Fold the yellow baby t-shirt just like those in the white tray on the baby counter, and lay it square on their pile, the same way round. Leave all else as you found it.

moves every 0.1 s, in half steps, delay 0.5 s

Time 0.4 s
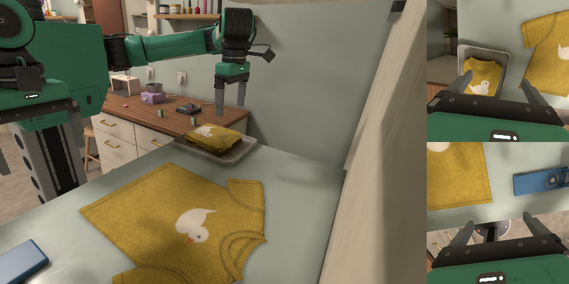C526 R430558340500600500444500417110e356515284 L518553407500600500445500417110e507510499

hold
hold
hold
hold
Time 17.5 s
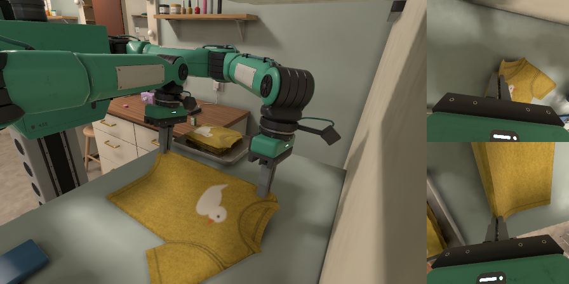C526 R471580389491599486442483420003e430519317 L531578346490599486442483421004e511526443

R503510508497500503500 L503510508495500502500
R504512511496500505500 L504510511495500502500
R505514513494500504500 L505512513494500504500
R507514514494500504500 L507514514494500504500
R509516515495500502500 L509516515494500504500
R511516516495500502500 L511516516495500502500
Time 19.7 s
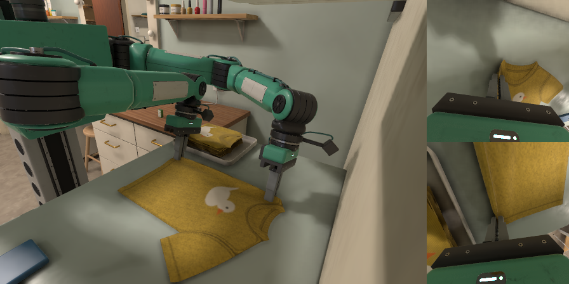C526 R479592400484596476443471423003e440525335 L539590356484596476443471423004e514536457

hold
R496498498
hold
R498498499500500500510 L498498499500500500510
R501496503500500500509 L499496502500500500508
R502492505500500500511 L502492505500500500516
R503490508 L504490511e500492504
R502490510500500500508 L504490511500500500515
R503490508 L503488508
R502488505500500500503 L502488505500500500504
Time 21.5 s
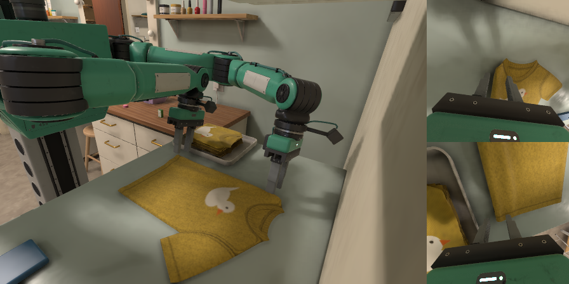C526 R481586403486597479443475422036e440522336 L541584359486597479443475422036e515532458

R469486456510500493500e480500462 L466484459510500493500e484480443
R465492451510500493500e460504432 L462492452510500493500e479484434
R460496447510500493500 L460496447509500495500e476490430
R457498444509500495500 L459498445509500495500
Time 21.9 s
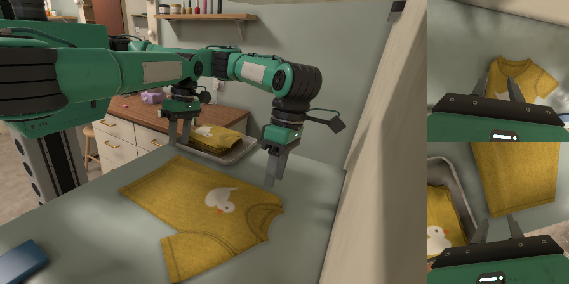C526 R479579400490598485442482421043e437519329 L539577356490598485442482421043e514527454

R457502444508500497500 L458500446507500494500
R460500447508500497500 L459500449507500494500
R464504453506500496500 L463502455506500496500
R468508459503500497500 L468506459504500495500
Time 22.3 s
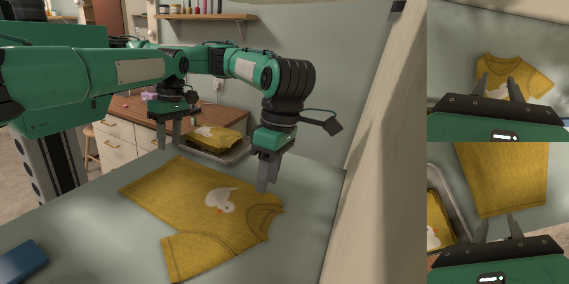C526 R473577391495600492441491420043e430519317 L532575347495600492441491420043e511523443

R474510469503500497500 L475510467
R482510477 L480510476501500498500
R488506488 L488506488
L495500498
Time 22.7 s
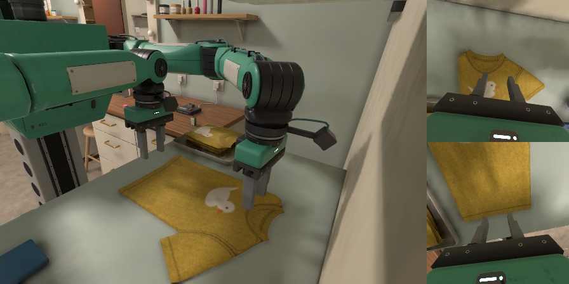C526 R464577379498600498441497419043e419521303 L524575336498600498441497420043e506522431

R499498502500500500500 L499498502500500500500
hold
hold
hold
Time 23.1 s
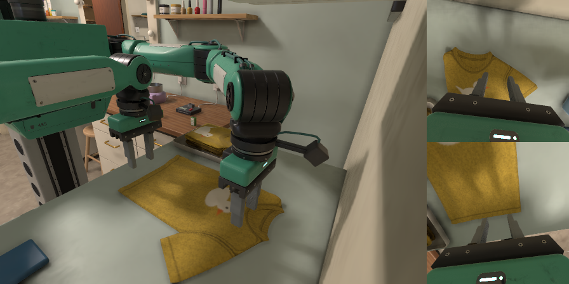C526 R460580373500600500441500419043e411523295 L519578330500600500441500419043e501523422

hold
R498498504 L498496504
R500498504
L498498504
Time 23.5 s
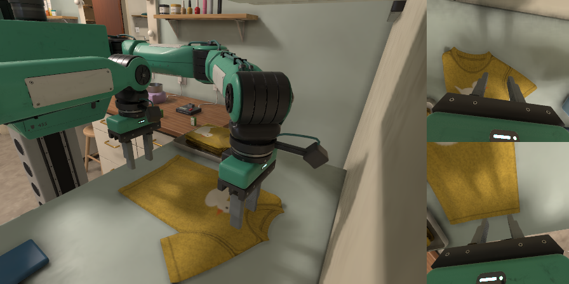C526 R459580373500600500441500419043e410523294 L519578329500600500441500419043e500523421

hold
hold
hold
Re501484503
Re499462502
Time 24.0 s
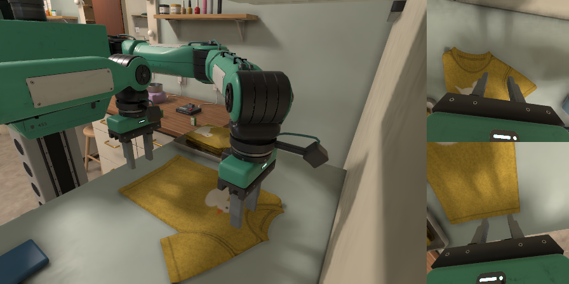C526 R460580373500600500441500419043e410523294 L519578329500600500441500419043e500523421

Re498444504
R497498503e499436508
Re498452505
hold
hold
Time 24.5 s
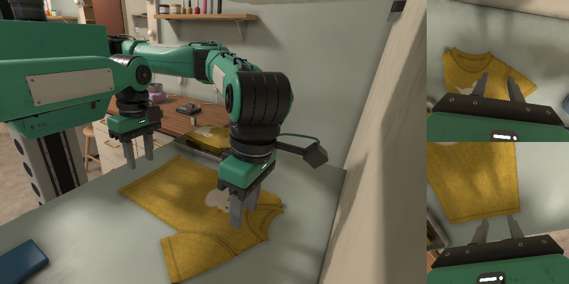C526 R460580373500600500441500419043e410522295 L519578330500600500441500419043e500523421

hold
R500504500 L497504501
R500510500 L497510501
R498518499 L499518502
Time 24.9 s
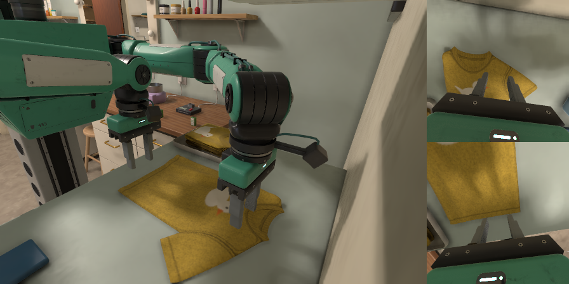C526 R459580373500600500441500419043e410510296 L519578330500600500441500419043e500523421

R498522499 L499522502e495508496
R498526499 L499526502
R498528499 L497526501500498500500
R497528501500498500500 L497528501
R498528499 L499528502
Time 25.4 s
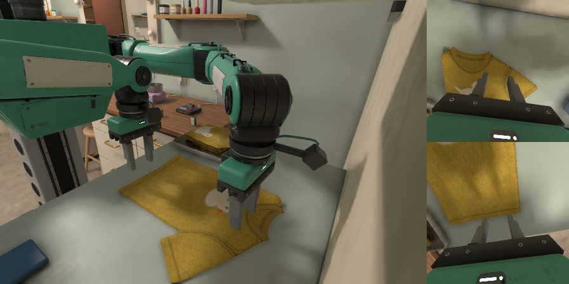C526 R460581373500600500441500419043e410510296 L519579329500600500441500419043e500524421

R498526499 L499526502
R498522499 L499524502
R498518499 L497520501
R497514501 L499514502
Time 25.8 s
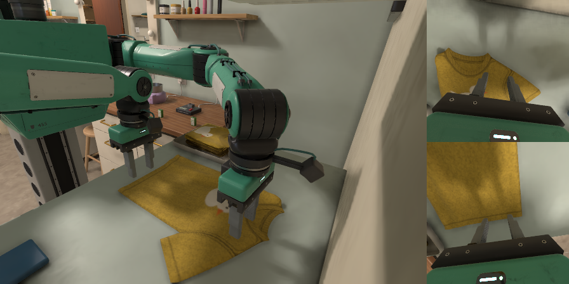C526 R459586372500600500441500419043e411514296 L519584329500600500441500419043e500525421

R499508502 L499506502
hold
hold
R501502503500500500497 L498500504500500500496
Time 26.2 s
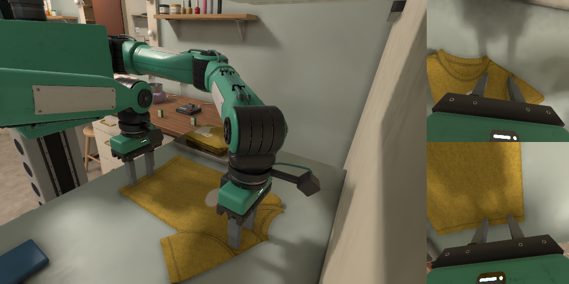C526 R459592372500600500442500419043e411517295 L519590329500600500442500419043e500529420

R500502504500500500490 L499500506500500500490
R502502505500500500490 L501500507
R502502505500500500496 L503500508500500500496
R503502508 L503500508
